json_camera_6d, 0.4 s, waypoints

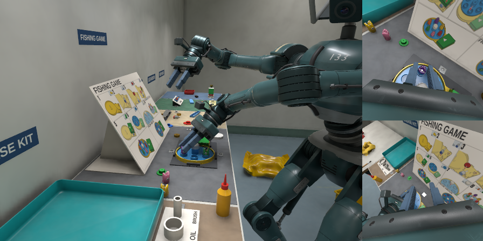R -25 -130 853, -49 81 -33, -76 -20 62, 35. L 11 90 813, -71 70 -2, -30 -28 91, 24. Base. Camera 374, 1 -95 -30
{"right": {"position": [-0.025, -0.130, 0.853], "rotation": [-0.434, -0.549, -0.715, -0.759, -0.205, 0.618], "gripper": 0.035}, "left": {"position": [0.011, 0.090, 0.813], "rotation": [-0.633, -0.655, -0.413, -0.300, -0.284, 0.911], "gripper": 0.024}, "base": [0.000, 0.000, 0.000]}

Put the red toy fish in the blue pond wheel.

{"right": {"position": [-0.028, -0.132, 0.866], "rotation": [-0.448, -0.544, -0.709, -0.748, -0.207, 0.631], "gripper": 0.032}, "left": {"position": [0.012, 0.076, 0.808], "rotation": [-0.633, -0.655, -0.413, -0.300, -0.284, 0.911], "gripper": 0.034}, "base": [0.000, 0.000, -0.001]}
